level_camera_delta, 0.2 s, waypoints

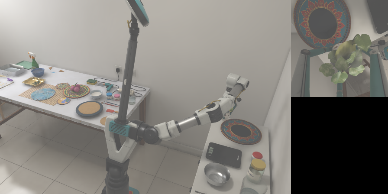R 608 1025 1433, 0 100 0, -99 0 -11, 67, tips 0 -35 199, 39 24 199, -33 20 199. Base. Camera 1160, 1 52 85, 100 -1 0

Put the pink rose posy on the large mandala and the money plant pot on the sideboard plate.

R500499500500500500485t500513498i475489495m524490494 B499455500
